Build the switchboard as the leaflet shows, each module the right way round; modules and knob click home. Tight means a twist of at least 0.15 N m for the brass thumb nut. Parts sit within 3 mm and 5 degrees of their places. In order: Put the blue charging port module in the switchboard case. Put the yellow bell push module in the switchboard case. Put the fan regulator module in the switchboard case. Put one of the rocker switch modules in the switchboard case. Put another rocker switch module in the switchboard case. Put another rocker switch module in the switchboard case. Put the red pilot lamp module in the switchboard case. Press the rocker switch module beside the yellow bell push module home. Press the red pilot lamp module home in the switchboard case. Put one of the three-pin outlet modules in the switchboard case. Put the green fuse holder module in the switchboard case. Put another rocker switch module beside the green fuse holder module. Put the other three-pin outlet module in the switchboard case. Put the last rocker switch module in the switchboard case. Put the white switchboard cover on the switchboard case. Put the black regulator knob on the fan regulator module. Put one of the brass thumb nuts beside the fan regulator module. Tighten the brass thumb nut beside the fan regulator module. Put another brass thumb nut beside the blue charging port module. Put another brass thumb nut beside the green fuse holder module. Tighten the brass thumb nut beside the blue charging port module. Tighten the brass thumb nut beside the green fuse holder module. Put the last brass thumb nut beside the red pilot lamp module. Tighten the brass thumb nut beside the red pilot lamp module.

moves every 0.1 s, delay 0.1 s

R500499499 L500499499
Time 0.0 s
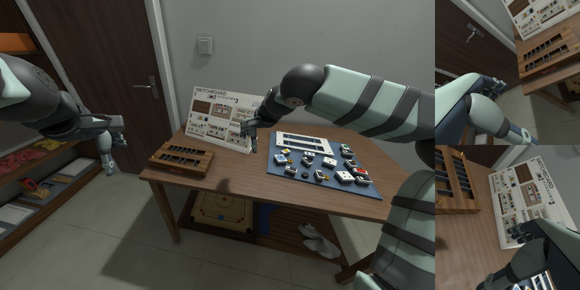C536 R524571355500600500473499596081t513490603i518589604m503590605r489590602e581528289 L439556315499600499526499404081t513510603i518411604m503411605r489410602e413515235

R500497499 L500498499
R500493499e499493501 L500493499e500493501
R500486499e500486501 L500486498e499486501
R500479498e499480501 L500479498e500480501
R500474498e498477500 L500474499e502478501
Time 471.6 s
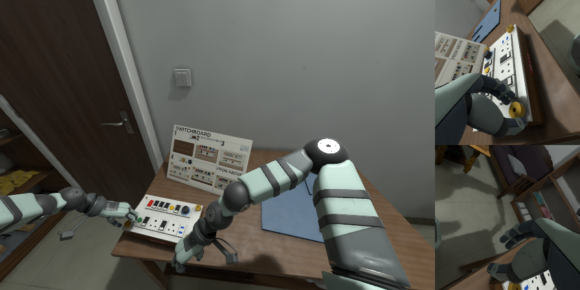C536 R478633288500600500408500462035t513516605i520563606m505563605r492534555e561556316 L412641317500600500413500451032t513483604i520439605m505439605r491467555e396542257

L502503498500439500500
L502505499500440500500t500497500i500503500m500502500
L502503500500443500500t500495500i500505500m500505500e515490508
L501500500501449500500i500505500m500501500e513496512
L500498499501467501500t499495500i500505500m500500499e507500509
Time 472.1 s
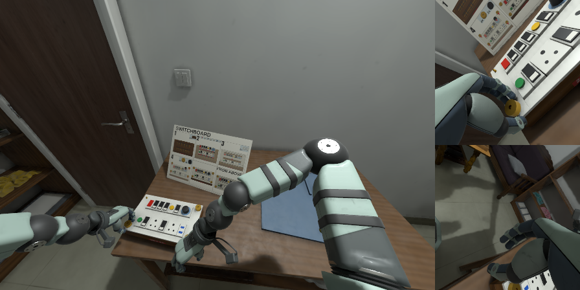C536 R478633288500600500408500462035t513516605i520563606m505563605r492534555e560556316 L413642317501600499501499400027t513480605i520442605m505439606r491467555e399535255

Lt499496500i500505500m500500499
Lt500496500i499500500
L499500499500504500500t500496500i499500499m499500500e500500501
L499500499500522500500t500496500i499500499m499500500e498499497
L499500499500541500500t500496500m500500501
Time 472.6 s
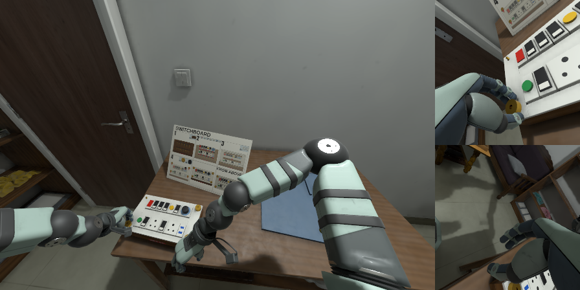C536 R478633288500600500408500462035t513516605i520563606m505563605r492534555e560556316 L413643317500600500515500401022t513474605i520442605m505437605r491467555e399535255

L499499499500554500500t500496500m501500500
L498499500501560500500t500496500
L498499501501563500500t500499499m500502499
L499499502501563500500t500493497i500504499m500505499r500500499
L499498503501564500500t499487495i499506499m499507498r500500497
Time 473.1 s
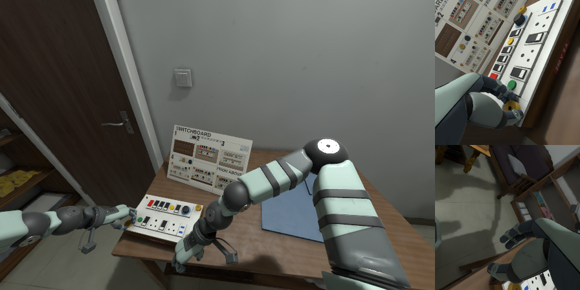C535 R478633288500600500408500462035t513516605i520563606m505563605r492534555e561556317 L412643317500600499425500433018t515472605i520443605m505438605r491467555e395543258

L500498502501563500500t499484494i499507498m500508498
L501498503501563501500
L502498503501563501500r500500498
L502498503501564500500r500500498
L503498502500564500500t496486495r500500498
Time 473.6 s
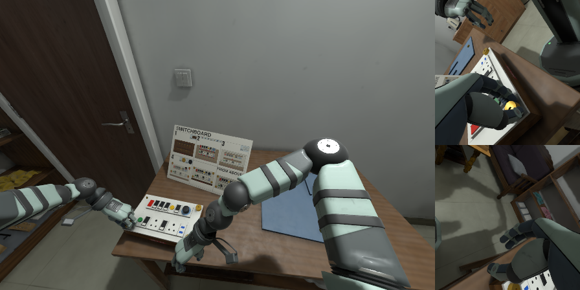C536 R478633288500600500408500462035t513516605i520563606m505563605r492534555e561556316 L411643318500600500407500537012t518469604i519447604m505442604r491466552e406556276

L503498502500564500500t495486495r500500498
L504498502500563500500i500504499r500499498
L504497501500559500500
L504498500500552501500e552503517
L504498499500546501500t495489496i499503499m500504499r500499499e555504514
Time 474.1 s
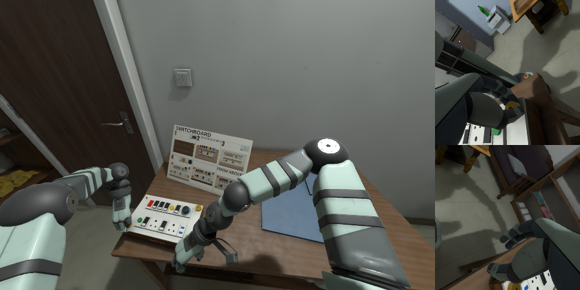C536 R478633287500600500408500462035t513516605i520563606m505563605r492534555e561556316 L411643318500600500488500599012t518469604i520447604m505442604r491466549e428562287

L504497499500531500500t498496499i500501500m500501500r500500499
Lt500501500i500499500m500499500r500501500
Lr500501501
L502498498500501500500t499501500i500499500
L502498498t499501500m500499500
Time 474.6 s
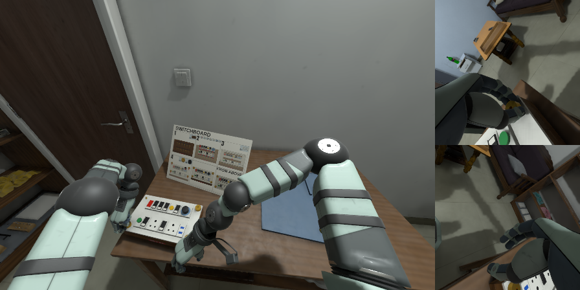C536 R478633287500600500408500462035t513516605i520563606m505563605r492534555e561556316 L411642319500600500523500597015t519471604i520445605m505441605r491466549e438562290

Lt499502500i500497500m500497500
Lt497508500i500494500m500494500r500500502
Lt494512500i499492500m500495500r500500504
Lt493512499i500494500m500498500r500500505
Lt496506500i500498500
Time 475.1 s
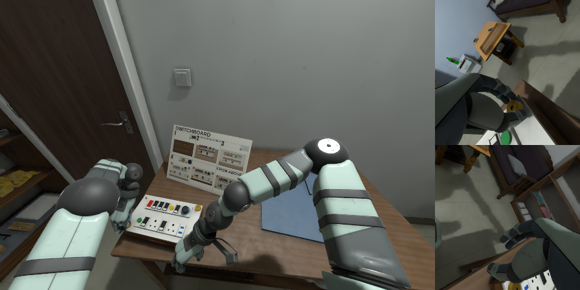C536 R478633288500600500408500462035t513516605i520563606m505563605r492534555e560556316 L411642319500600500524500597030t516479604i520438605m506435605r491466552e438562290

Lt498501500i500501500m500502500r500500503
Li500502501
Lm500503500
hold
L500500498500498500500
L500500497501484500500
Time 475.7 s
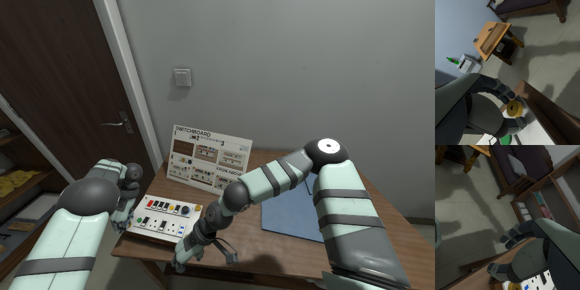C536 R478633288500600500408500462035t513516605i520563606m505563605r492534555e560556316 L411642319500600500523500597031t513483604i520439606m505438605r491466555e437562290

L500500497501466500500
L500498497501454499500
L500495497500446499500
L501494496500441499500
L502495497500439500500
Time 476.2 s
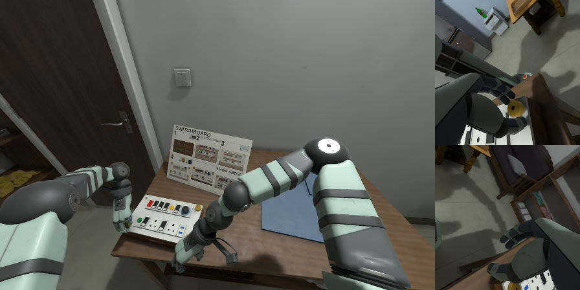C536 R478633287500600500408500462035t513516605i520563606m505563605r492534555e561556316 L412641318500600500453500588031t513482604i520439606m505439605r491466555e414558281

L502498497500438500500
L502499498500439500500
L501499498500439499500
L501499498501439499500
L502499498501438500500e481476464
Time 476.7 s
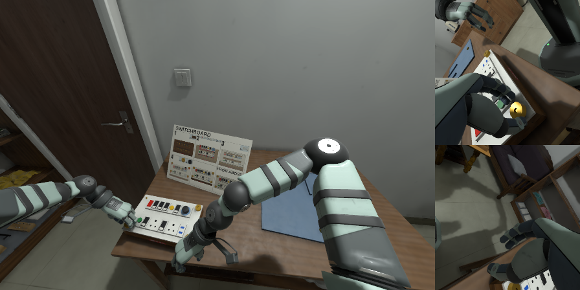C536 R478633288500600500408500462035t513516605i520563606m505563605r492534555e561556316 L412641317500600499400500497031t513482604i520439606m505439605r491466555e399547265

L502499498500437500500
L502500498500439500500
L502503498500439500500
L502503499500447500500t500498500i500504499m500502500
L501502499501468500500t500496500i500506499m500504500
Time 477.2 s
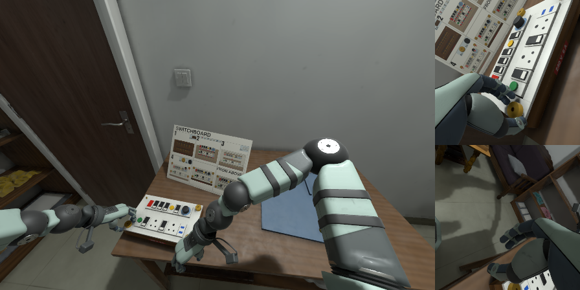C536 R478633288500600500408500462035t513516605i520563606m505563605r492534555e561556317 L413642317500600499459499409031t513482604i520439606m506439605r491466555e397537253

L500501500501489501500i500506500m500499500
Lt500496500m500499500
L500500499500500500500t500496500i500504500
Lt500496500i500499500
L500500499500508500500t500496500
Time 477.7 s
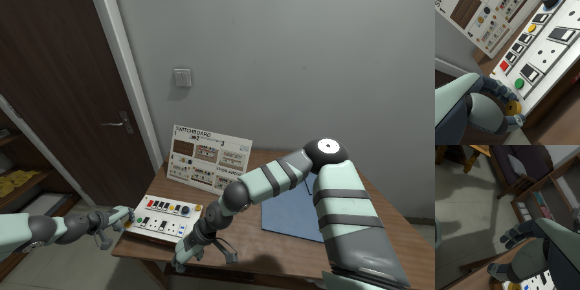C536 R478633288500600500408500462035t513516605i520563606m505563605r492534555e561556316 L413642317500600500476500403023t513477604i520444606m506438605r491466555e397536253

L500500500500530500500t499496500
L500499500500551500500t499496500
L499499501500560500500t500496500
L499499501500562501500t500499500i500502500m500501500
L500499501501562501500t499494498i500504499m500503499r500500499
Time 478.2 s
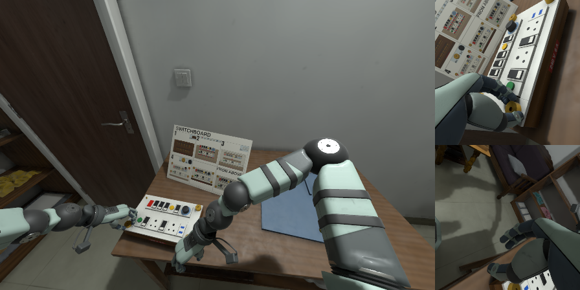C536 R478633288500600500408500462035t513516605i520563606m505563605r492534555e561556317 L412643317500600499418499442020t514473605i520444605m506438605r491466555e397543260

L501499502501563500500t499489495i499507498m499506498r500500497
L501499502500562500500t499484494i499508498m499507498
L502499502500562500500
L503498503500562501500m500505499r500500498
L504498502500562501500m500505499r500500498
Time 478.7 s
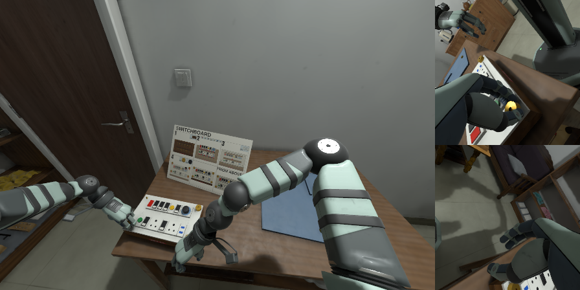C536 R478633288500600500408500462035t513516605i520563606m505563605r492534555e561556316 L411643317500600500413500549013t516471604i520448605m505442604r491466552e408557277

L505498502501563500500r500500498
L505498501500560500500r500500498e547509523
L505498501500555501500
L504499500500549501500t496486495i499505498r500499498
L504498499500537500500t498493498i500503499m500502499r500500499
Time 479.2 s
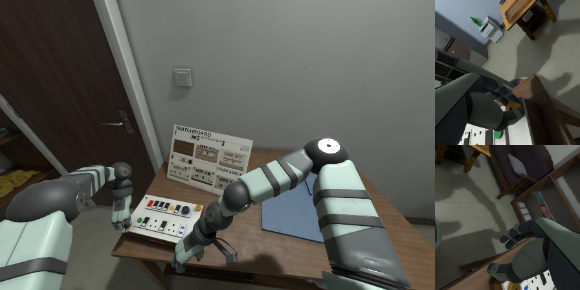C536 R478633287500600500408500462035t513516605i520563606m505563605r492534555e561556316 L411642318500600500499500600013t517471604i520448605m505442604r491466550e432561288

L504498498500518500500t500501500i500500501m500501500r500500501
Li500499500m500499500
L503499498501501500500t499501500
Li500499500m500499500
Lt499500500i500499500m500498500
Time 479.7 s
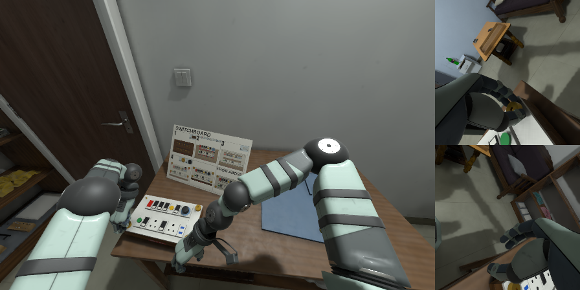C536 R478633287500600500408500462035t513516605i520563606m505563605r492534555e561556316 L411642319500600500525500597017t518474604i520446605m505441604r491466550e439562290

Lt498505500i500495500m500495500
Lt496509499i499493499r500500502
Lt495510500i499492500r500500504
Lt496506500i500496500m500499501
Lt498502501i500499501m501501501r500500503
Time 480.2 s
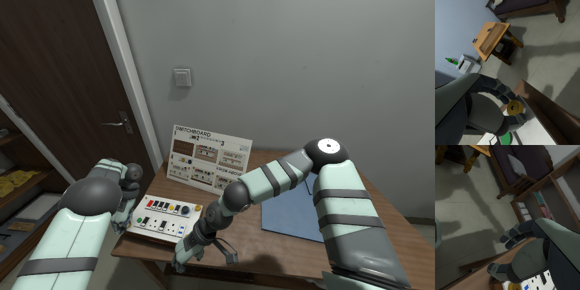C536 R478633288500600500408500462035t513516605i520563606m505563605r492534555e560556316 L412642319500600500524500597032t514482604i519438605m505436605r491466553e439562290

Lt499500500
L500499498i500501500m500503500
Lm500502500r500500501
hold
L500500498500490500500
L500500497500473500500
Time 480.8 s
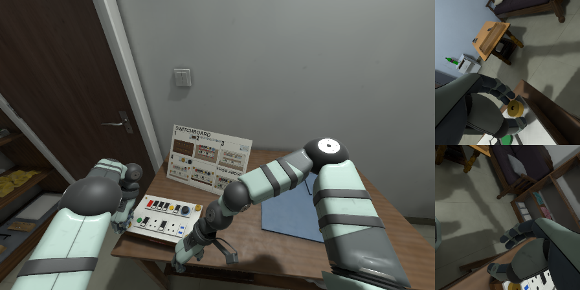C536 R478633288500600500408500462035t513516605i520563606m505563605r492534555e560556316 L412642319500600500519500598031t513483604i520439605m505439605r491466556e436562290

L499499497500460499500m500501500
L499499497500451499500t500497500i500504500m500505500
L500499497500445499500t500496500i500505500
L501499498500458500500t500496500m500505500
L501499499500480500500t500496500i500505500m500505500
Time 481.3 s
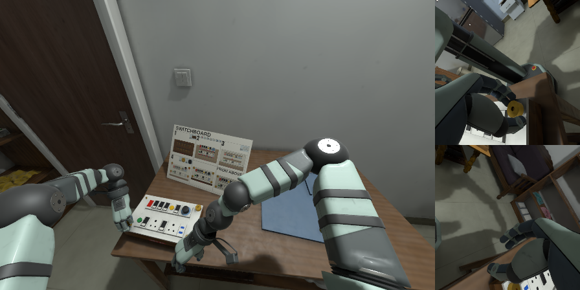C536 R478633288500600500408500462035t513516605i520563606m505563605r492534555e561556316 L412642318500600500442500581024t513480604i520443605m505443606r491466556e414559281

L502499499t500496500i500505500m500501499
Li500505500
L501500500501518500500t500496500i500501500m500500499
L500500500501542500500t500498499i500502499m500504499
L501500500500553501500t500499500i500501500m500502500
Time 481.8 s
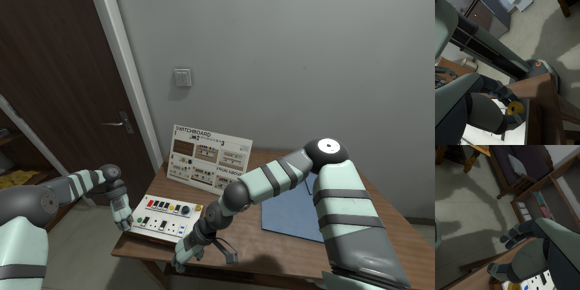C536 R478633288500600500408500462035t513516605i520563606m505563605r492534555e561556316 L412642318501600501463500593019t513476604i520446606m505443605r491466556e419560284

L502499500500549501500t500502500i500499500m500500501
L501499500500544500500m500499500e552506514
L501499499500529500500t499502500i500499500m500498500
L500499499500509500500t500502500
L499500498500485500500t500503500i500499500m500497500
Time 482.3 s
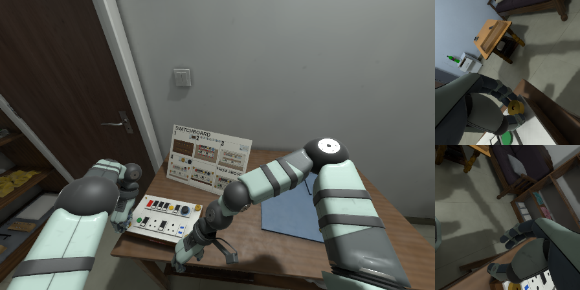C536 R477633288500600500408500462035t513516605i520563606m505563605r492534555e560556316 L411642319501600500523500597023t513478604i520443606m505442606r491466556e438562290

L498500498500466500500t500504500i499497499m500496500
L499499498500454500500t499497500i499503499m500504500
L500499497500446500500t499495500i500502499
L501499496500448500500i500501500
L501498498500468500500t500495500m500501499
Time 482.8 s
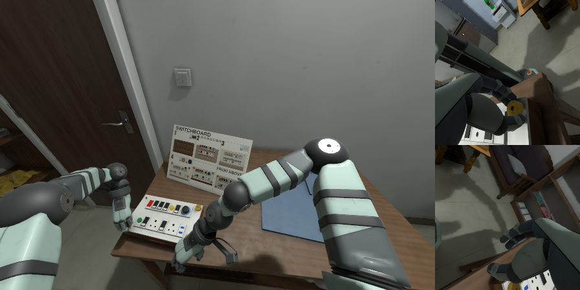C536 R478633288500600500408500462035t513516605i520563606m505563605r492534555e561556316 L412642318500600500446500584021t512477605i520444605m506443606r491466556e415559282

Lt501498500i500501500m500503499
L502500499500499500500t502491498i500504499m500506498r500500499
L501500499500508500500t502486495i499507498m499509497r500500497
L500499499501530500500t502483494i499508498m499509497
L500500499501549500500t502483494i499508498m499509497
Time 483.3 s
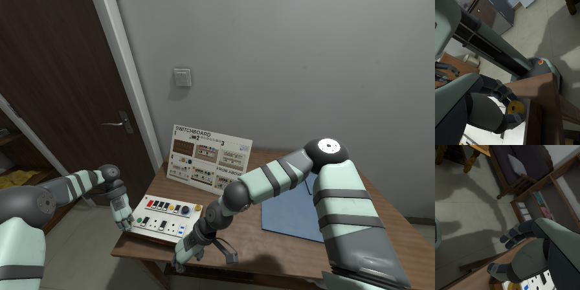C536 R478633288500600500408500462035t513516605i520563606m505563605r492534555e561556316 L412642318500600500453500588018t513475604i520445605m505445605r491466553e416560283

L501499499500552501500r500500498
L500499500500548501500t501484495r500500498
L500499499500537500500t500491498i499505499m500505499r500500499
L500499499500519500500t500499500i500501500m500501500r500500501
Lt500501500i500499500m500499500
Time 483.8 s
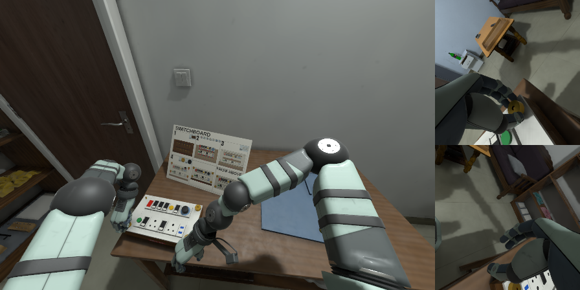C536 R478633288500600500408500462035t513516605i520563606m505563605r492534555e560556316 L411642319500600500524500597018t513475604i520444605m504445606r491466551e437563290

hold
Lt500501499m500499499
L500499498500500500500t500501500i500499500
Lt500504500i500496500m500496500
Li500495500m500495500
Li500497500
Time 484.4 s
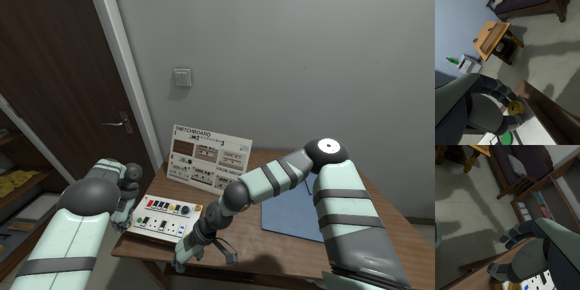C536 R478633288500600500408500462035t513516605i520563606m505563605r492534555e560556316 L412642319500600500524500597025t513478604i520441605m504441605r491466553e438563290

Lt500502500m501498500r500500501
Lt500502500m501500500r500500502
hold
Lr500500502
Lt500501500
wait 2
L500501498500482500500e475497496
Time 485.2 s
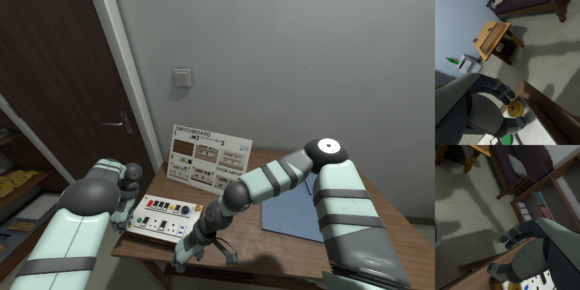C536 R478633288500600500408500462035t513516605i520563606m505563605r492534555e560556316 L412642318500600500524500597031t513482604i520439605m505439605r491466555e438563290

L500501498500464500500i500501500m500501500
L499499498500454500500t500496500i500504500m500504500
L499499498500453500500i500505500m500505500
L501499498500465500500t500496500i500505500m500505500
Lt500496500i500505500m500505500
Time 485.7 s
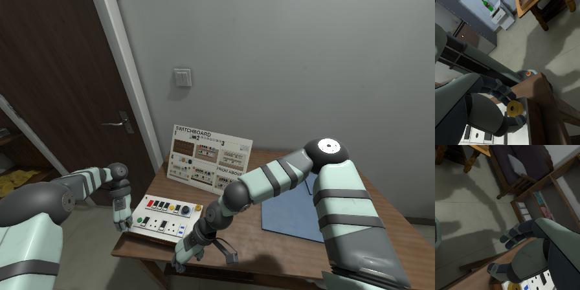C536 R478633288500600500408500462035t513516605i520563606m505563605r492534555e561556316 L412642318500600499455500590023t513479604i520443605m505442606r491466555e417560283

L502499499501497500500i500505500m500500499
L502499500501500500500t500496500i500505500m500500499
Lt500495499i499503499m500505498
Lt501486495i498508497m500510497r500500498
Lt502477491i497513495m499514495
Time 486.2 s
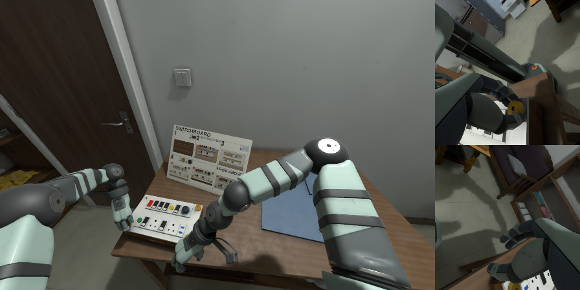C536 R478633288500600500408500462035t513516605i520563606m505563605r492534555e561556316 L412642318500600500453500588018t513476604i520446606m505444605r491466555e416560283

Lt502475489i497515494m499514494r500500497
L501499499t502475490m499514495
Li498515495r500500498
Lr500500498
Lr500500498
L501499499500510500500
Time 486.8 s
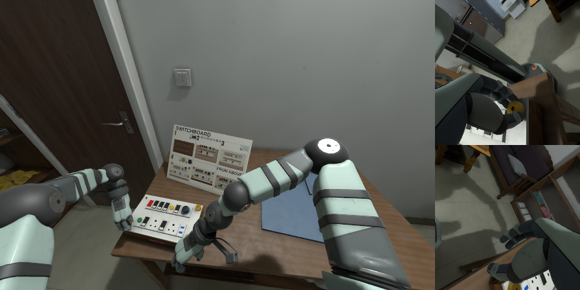C536 R478633288500600500408500462035t513516605i520563606m505563605r492534555e561556316 L412642318500600500453500588015t513475604i521447605m504446605r491466551e416560283

L501499500500523500500m501513494r500499498
L501499500500531501500
L501499500500533501500
L500500500500534500500r500499498
L500500500500534500500
